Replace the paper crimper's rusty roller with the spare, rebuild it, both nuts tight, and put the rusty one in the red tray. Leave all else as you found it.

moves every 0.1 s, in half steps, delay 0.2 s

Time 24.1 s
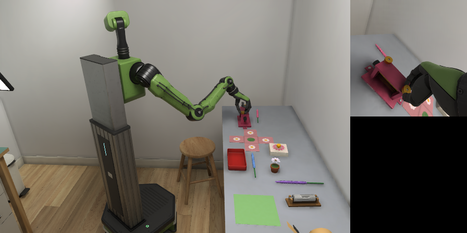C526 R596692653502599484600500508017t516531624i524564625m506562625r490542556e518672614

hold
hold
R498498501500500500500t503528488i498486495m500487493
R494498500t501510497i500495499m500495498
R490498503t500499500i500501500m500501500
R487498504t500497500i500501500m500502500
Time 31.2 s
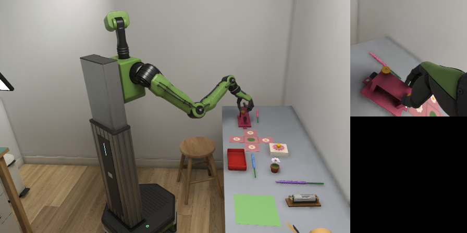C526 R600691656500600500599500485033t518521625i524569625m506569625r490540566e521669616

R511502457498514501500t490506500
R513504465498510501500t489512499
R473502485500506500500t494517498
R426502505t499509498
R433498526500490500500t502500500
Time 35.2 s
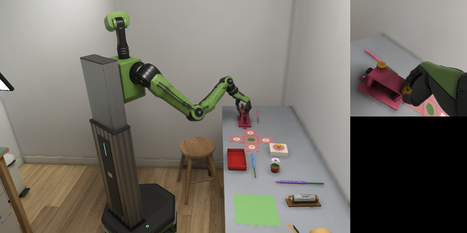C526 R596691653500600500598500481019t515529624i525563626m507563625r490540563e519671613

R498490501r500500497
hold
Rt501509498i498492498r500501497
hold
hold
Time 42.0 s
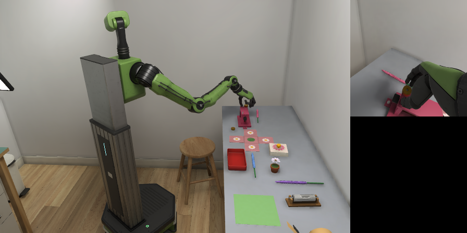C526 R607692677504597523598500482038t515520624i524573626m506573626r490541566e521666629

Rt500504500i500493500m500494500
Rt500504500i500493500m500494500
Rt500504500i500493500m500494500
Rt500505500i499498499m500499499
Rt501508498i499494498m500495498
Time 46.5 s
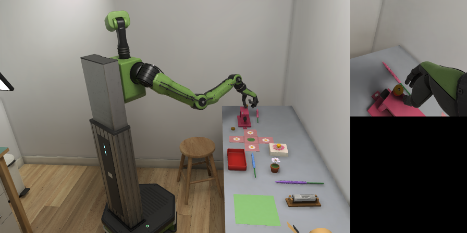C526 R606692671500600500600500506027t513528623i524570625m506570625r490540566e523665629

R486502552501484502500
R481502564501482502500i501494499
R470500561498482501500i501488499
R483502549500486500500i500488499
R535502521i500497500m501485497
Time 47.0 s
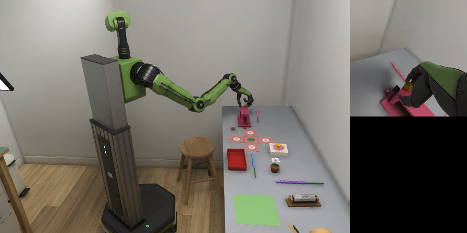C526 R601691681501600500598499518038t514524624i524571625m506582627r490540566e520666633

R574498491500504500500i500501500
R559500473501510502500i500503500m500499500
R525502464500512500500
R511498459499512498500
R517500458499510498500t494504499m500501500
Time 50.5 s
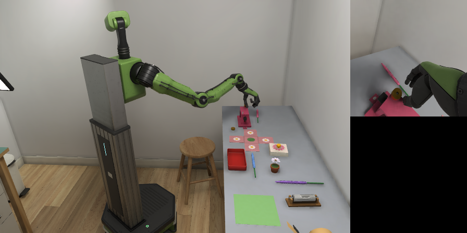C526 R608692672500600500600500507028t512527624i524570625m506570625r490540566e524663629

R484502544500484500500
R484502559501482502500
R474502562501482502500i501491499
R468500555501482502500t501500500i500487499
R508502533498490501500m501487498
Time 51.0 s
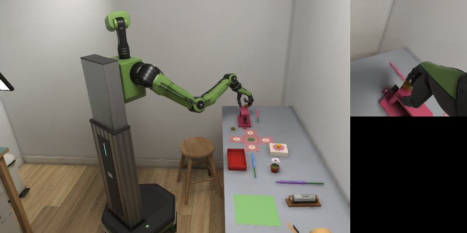C526 R602691679501600500599499516038t514524624i524573626m505581627r490540566e521665633

R564500504500500500500i500499500m500486497
R573498479500508500500i500503500m500496499
R539502468500510500500m500501500
R512500463500512500500
R512500457500512500500t495503499m500502501
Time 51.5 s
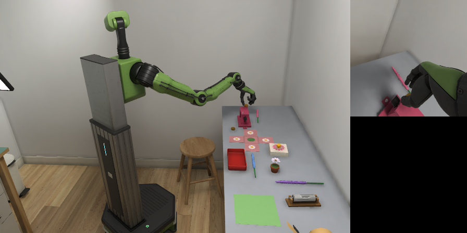C526 R610691681500600500599500517033t520521625i524569625m506568624r490540566e525658637

R524502460500510500500t491505499
R528502467499506498500t489511498
R493500477499506498500t494514498
R439500482500508500500t499506499
R424500497500504500500t502500501
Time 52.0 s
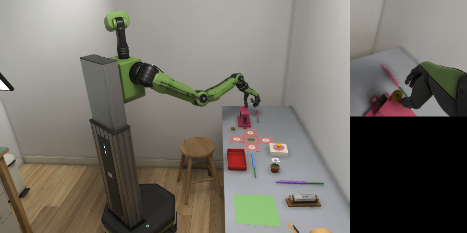C526 R613691672500600500600500508030t512525624i524570625m506570625r490540566e526658632

R453498518500494500500t503497501
R481500541501486502500
R487502556501482502500
R477502563500480500500i501492499
R467500558500482500500i500487499
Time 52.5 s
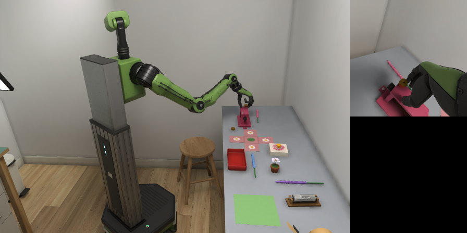C526 R603691676500600500599500513037t515524624i523580626m506571626r490540566e521665631

R497502540i500490499m501489498
R555502511499498502500i500499500m500485497
R577500484500506500500i500502500m500495499
R545502470500510500500m501500500
R516502462500512500500i500502500m500502500
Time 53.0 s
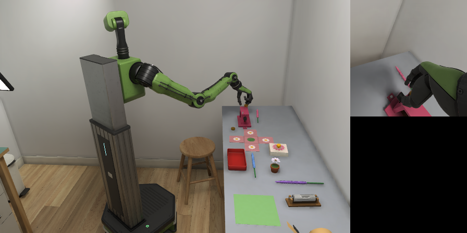C526 R609691682500600500598500519030t515523624i524568625m506568625r490540566e525658637

R512498457499512498500
R522500460499510498500t495507499
R529502471500508500500t496511498
R508502485500506500500t500510499
R467498493500504500500t500503500
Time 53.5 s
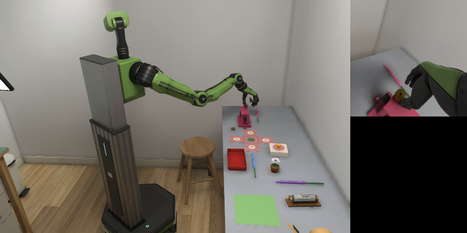C526 R614691673500600500599500510032t514523624i524570625m506570625r490540566e527657633

R451498504t501499500
R467500516500494500500
R486502525500492500500t501498500
R495504524500492500500
R496500516
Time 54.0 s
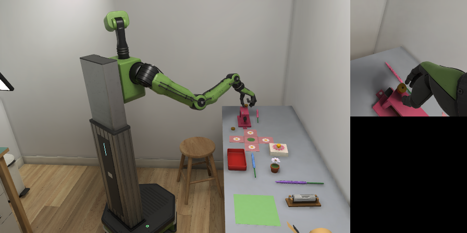C526 R607692675500600500599500511031t514524624i524570625m506570625r490540566e523662632

hold
R499498502
hold
hold
hold
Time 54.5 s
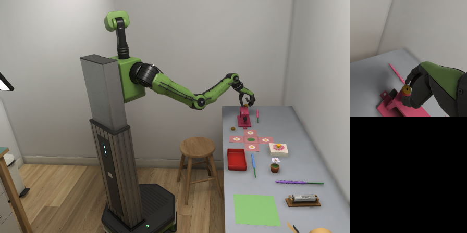C526 R606691677500600500599500513031t515524624i524570625m506570625r490540566e523662633

hold
Rt500504500i500496500m500496500
hold
Ri500496500m500496500
Rt500503500i500496500m500496500
Rt500503500i500496500m500496500
Rt500500501i500498500m500496500
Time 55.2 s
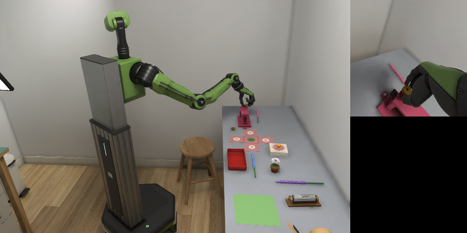C526 R606691677500600500599500513023t515528624i524566625m506566625r490540566e523662633

Rm501500500
Rt501506498i499497499m500498499r500500499
Rt501512496i499495498m500496498r500500497
Rt501510497
R498498501t501509498i499494499m500495499r500500497
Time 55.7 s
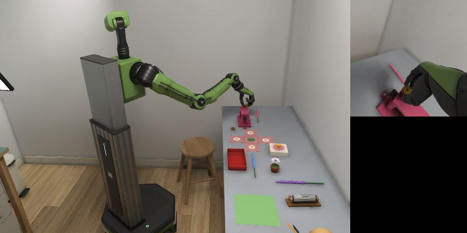C526 R607691677500600500599500513020t515529624i524564625m506563625r490540564e523662633

R498494501t501509498m500495498r500500497
R498490501
R498490501i499493498r500500497
R498492501
Rr500501497
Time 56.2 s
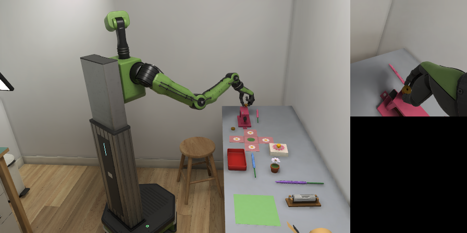C526 R606690677500600500599500513019t515530624i524564626m506563625r490540560e523662633

Rt501511497m500494498
Rt501512497i499493498
Rt501513497i499492498r500501499
R498490501
R498480501r500501499
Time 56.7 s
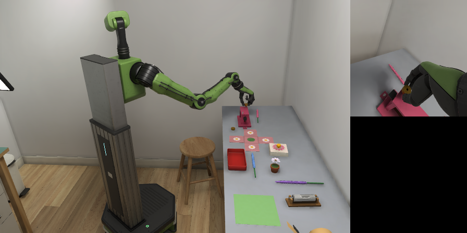C526 R606690677500600500599500513019t515530624i524564626m507563625r490542557e523662633

R495474497m499493497r500501499
R485474492500502500500
R464482477500508500500
R436494460500514500500
R421506450500516500500
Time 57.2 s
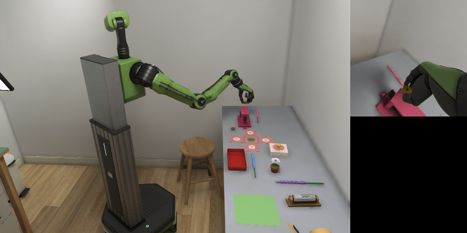C526 R603685675501600500599499511018t515530624i524564626m506562625r490543556e523663631

R419512449501516502500
R428530458499512502500
R442552467
R452576470t502513496m500495499
R454590472
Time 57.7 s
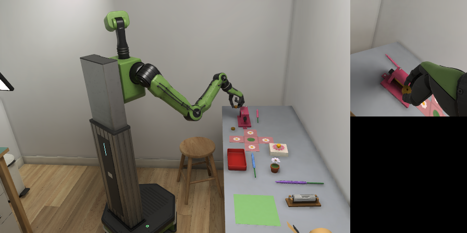C526 R585691664501600500600499500018t515530624i524564626m506562625r490543556e513676617

R460588476
R470574484500496500500
R481558491500496500500
R491546496500496500500
R498530501500496500500
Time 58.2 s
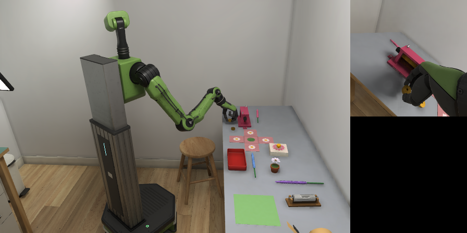C526 R576711658500600500600500502018t515530624i524564626m506563625r490543556e502684606

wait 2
R500504500
Rm500495498
Rt501506498i499497499m500498499
Rt500499500i500501500m500501500
Rt500498500i500502500m500502500
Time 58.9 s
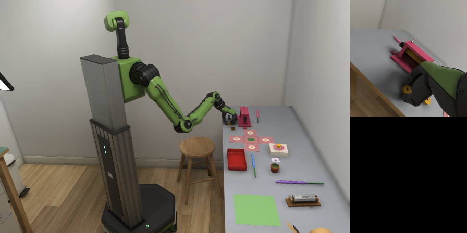C526 R576714658500600500600500504018t515530624i524564626m506562625r490543556e501685606

Rt500498500i500503500m500503500
Rt500497500i500504500m500504500
Rt500491500i500510500m500509500r500499503
Rt501481500i500519500m500516500r500499505
Rt501472499i500527498m500521500r500499505
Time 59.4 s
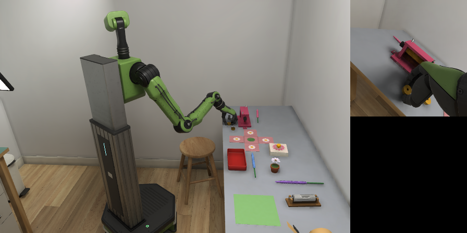C526 R576714658500600500600500504025t515526624i524567625m506566625r490543556e501685606

Rt501477499i499525498r500499506
Rt500493500i499512499m500510500r500499505
Rt499503500i500498501m501506500r500499504
Rt499506500i500492501
Rt500504500
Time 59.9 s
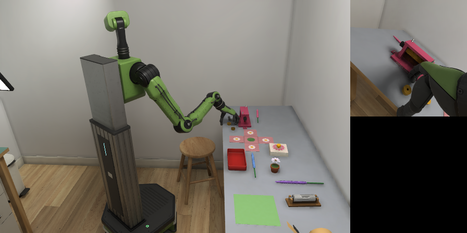C526 R576714658500600500600500504078t515500624i523597624m506588625r490541564e501685605

Rr500500501
Rm500500501
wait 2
Rm500499500
Rm499499500
hold
R501486502
R501464502498500501500m500499500
R505444503496502499500
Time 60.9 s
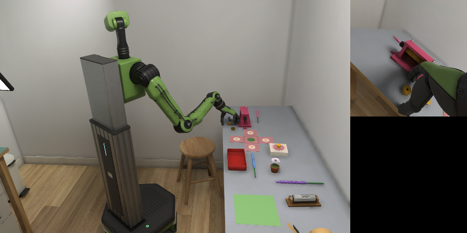C526 R576714658500600500600500504069t515505624i523589625m506590625r490541566e501685606

R510438505
R521428508498504501500
R532418510498506501500
R541420511500508500500
R547430511504510501500
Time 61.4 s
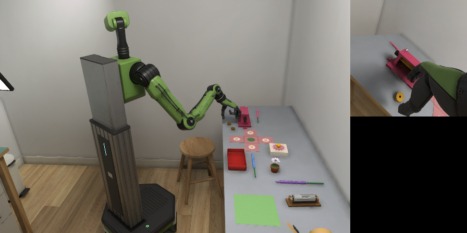C526 R579699659500600497600500501069t515505624i523589625m506589625r490541566e509680611

R556454513508512500500
R571476515512516499500
R573502516514516498500
R565520515514512498500
R542538509510508497500
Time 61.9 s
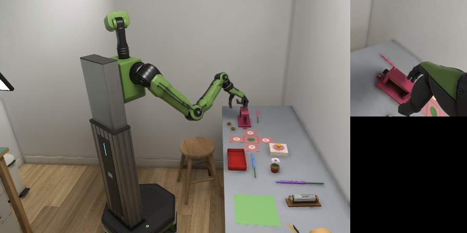C526 R593686663500600503600500490069t515505624i523589625m506589625r490541566e519670620

R518550503506504498500
R502544499
hold
R500504500
hold
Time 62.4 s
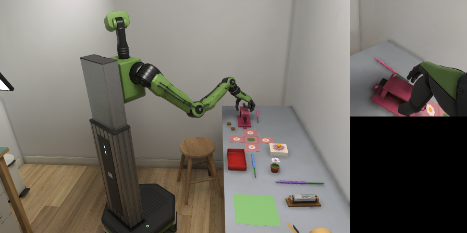C526 R601696665501600509599500485069t515505624i523589625m506589625r490541566e519670621

Rt500502501i500497501m500499500
Rt500511501i500489501m500491500
Rt500513500i500487500m500488500
Ri500489500m500488500
Rt500502500i500499500m500495500
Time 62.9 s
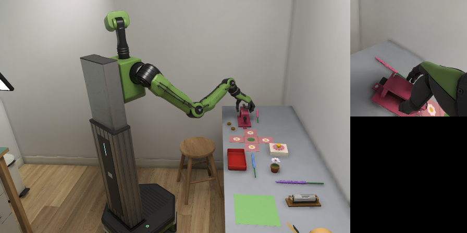C526 R601696665501600510599500485052t515514625i523580626m506581626r490541566e519670621

Rt500498500i500499500m500499500
Rt501509498i500494499m500495498r500500499
Rt501521496i499488498m500489497r500500497
Rt502527493i499485497m500486496
Rr500500497
Rt502527493i499484497m499484496r500500497
R499490502
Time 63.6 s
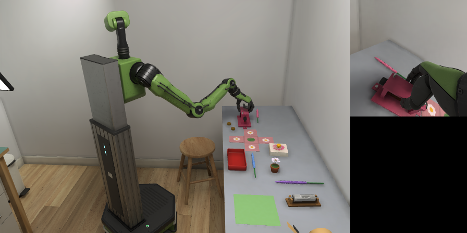C526 R601696665501600509599500485042t515519624i524576625m507576625r490541563e519670621

R499480502r500500497
R498470501t502526493m500485496
R498464501t502524494i499486497m500487496r500501497
R498472501t502521495i499488498m500488497r500501497
Rt501519496m499489497
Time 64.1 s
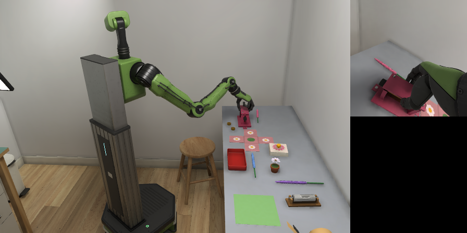C526 R601692665501600509599500485042t515519624i524576625m507576625r490541559e520669622

Rt501519496i499490498r500501498
Rt501518496m499490497
Rr500501499
Rt502520496i499489498m500489497
Rt502524495i499488498m500488497
Rt502528493i498486497m500486496
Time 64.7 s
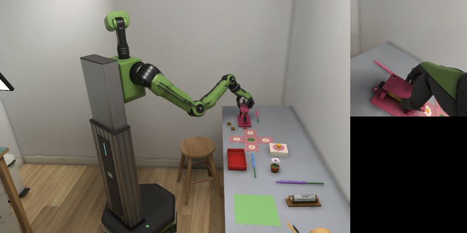C526 R601689665502600509599500485043t515518624i524575625m506575625r490543556e521669622

hold
R499498498
Rt502527493m499487496
hold
R500498500500500500500t502525494i499487498m499488497
hold
R498492501t502524495i499488498
R499470502t502523495m500489497
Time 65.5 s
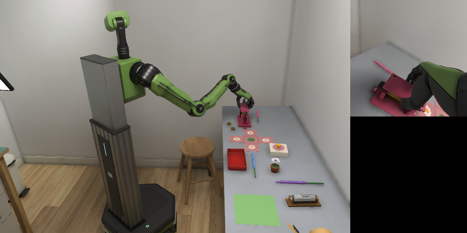C526 R601689665502600509599500485042t515518624i523575625m506575625r490543556e521668622

R498450509500498500500t502521495i499489498
R494452531500490500500t501520496m500490497
R490468559502482501500i500490498
R486486587502472501500
R484494604504466499500
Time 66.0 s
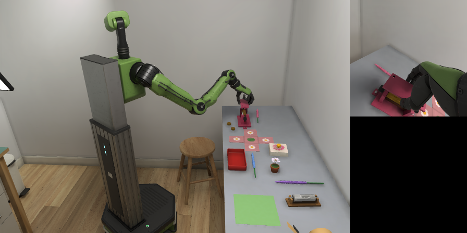C526 R600681669501600509599500489043t515518624i523575625m506575625r490543556e522665627

R482500609502464499500t501522495i499489498
R483502605502468499500
R486518589502474499500
R490540572502478499500t502523495m500489497
R491568555500484500500t502524495
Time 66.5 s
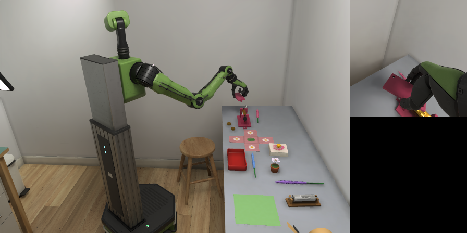C526 R596681695498599511598500517043t515518624i524575625m506575625r490543556e520662643

R493584542500488500500
R493588533502490499500
R495578526502492499500t502523495
R496564516
R498550507500498500500
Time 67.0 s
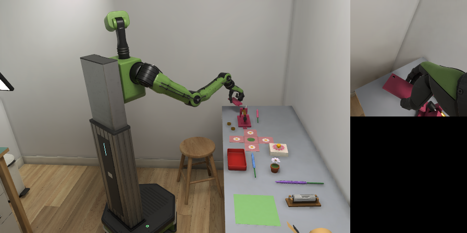C526 R594699707496599511595500530043t515518624i524575625m506575625r490543556e516663648

R499540502500498500500
R500532500
R500520500
hold
hold
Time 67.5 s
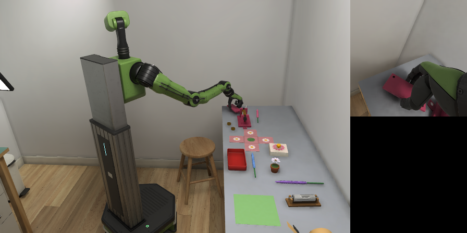C526 R594711708496599511595501532043t515518624i524575625m506575625r490543556e515664648

Rt502522495m500490497
Rt501510498i499495499m500495499
Rt500499500i500501500m499500500
Rt500499500i500502500m500502500
Rt500498500i500503500m500503500
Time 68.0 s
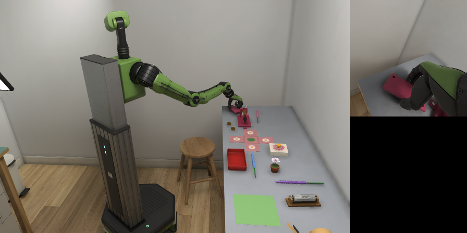C526 R594712708496599511595501532044t515516624i523576625m506576625r490543556e515664648

Rt500497500i500504500m500504500
Rt500492500i500508500m500508500r500499503
Rt500490500i500510500m500510500r500498506
Rr500498508
hold
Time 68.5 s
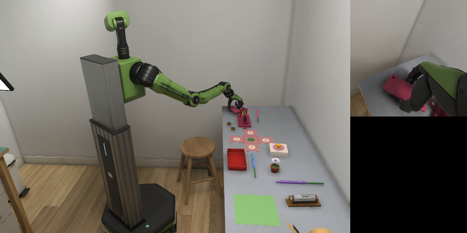C526 R594712708496599511595500532061t515509624i524585625m506585625r490542558e515664648

Rt500499500r500500504
hold
Rr500500502
hold
hold
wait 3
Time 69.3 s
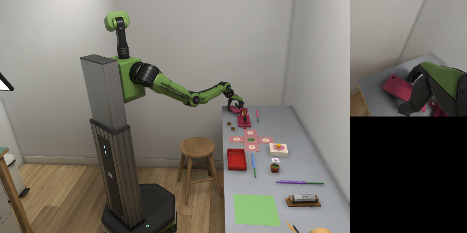C526 R594712708496599511595500532069t515505624i524588625m506588625r490541566e515664648

hold
R500482500
R499458498
R503438489499504498500
R503432474500508500500
R506428457500514500500
R510424441500518500500
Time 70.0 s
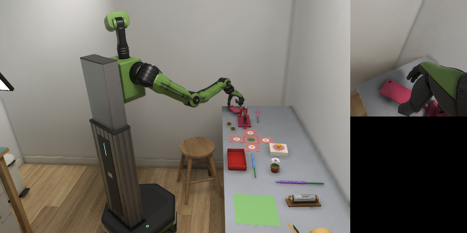C526 R594701706497599511596500530069t515505624i524588625m506589625r490541566e516664647

R511434430498522501500
R510450426498522501500
R512472418498526501500
R516486404498530501500
R516496397498532501500
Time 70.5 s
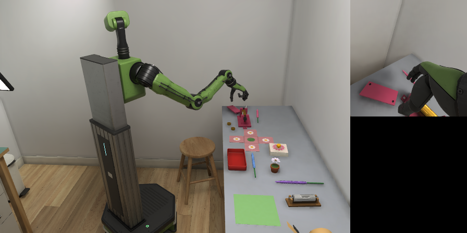C526 R597686688499599511599500511069t515505624i524588625m506589625r490541566e519666637

R516500397496532501500
R512508418496526501500
R508516448498516501500
R503516474500508500500
hold
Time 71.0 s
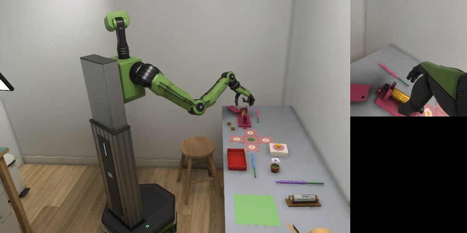C526 R601687667501600509599500487069t515505624i524588625m506589625r490541566e521668623

hold
hold
R502526499t500506500i500494500m500495500
R502552499502500499500t500502500i500498500m500496500
R499568498t500509500i500496500m500496499r500500499
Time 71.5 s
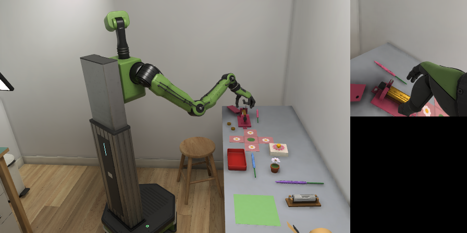C526 R601690665502600509599500485066t515506624i524587625m506588625r490541566e521668622

R499562498504500499500t500503500i500496500m500497500r500499500
R500540500t500505500i500495500m500495500
Rt500504500i500495500
Rt500501500i500499500m500499500
Rt501512499i500494500m500495499r500501498
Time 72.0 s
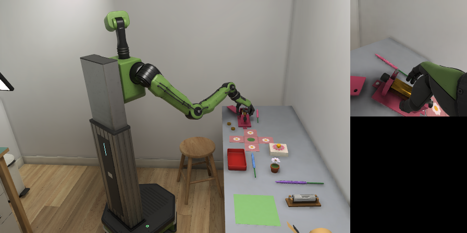C526 R601702665502599511599500485052t515513624i524580625m506580625r490540566e517672620

Rt500503500i500496500m500496500r500501500
Rt500504500i500495500m500496500
Rt499502500i500495500m500496500r500500501
Ri500495500m500496500
Rt500503500i500495500m500496500
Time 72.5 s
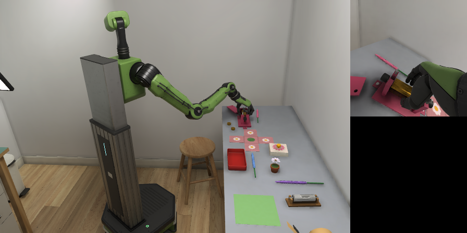C526 R601702665502599511599500485040t515520624i524574625m506575625r490541566e517672620

Rt500503500i500495500m500496500
Rt500503500i500495500m500496500
Rt500504500i500495500m500496500
Ri500495500m500496500
Rt500504500i500499500m500496500
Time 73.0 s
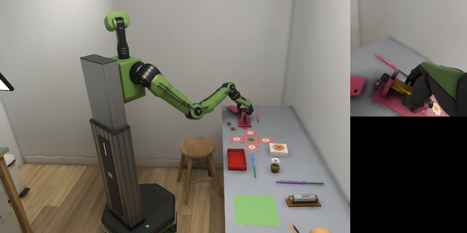C526 R601702665502599511599500485028t515525624i524566625m506569625r490540566e517672620

Rt500504500i500500499m500496500
Rt500504500m500496500
Rt500506499i499494499m500497499
Rt502519494i498487497m500491496r500500497
Rt503531487i498482494m499485493
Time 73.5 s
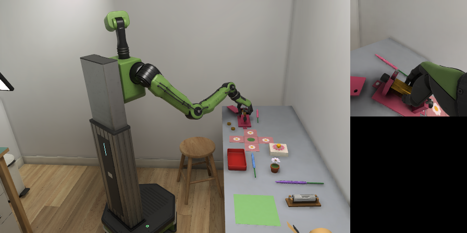C526 R601702665502599511599500485023t515528625i524566625m506565625r490540566e517672620

Rt504533486i498482494m499485493r500500497
R498494501t504533486i497481493m499484493r500500497
R498476501
R500458500499500498500r500500497
R498452501r500500497
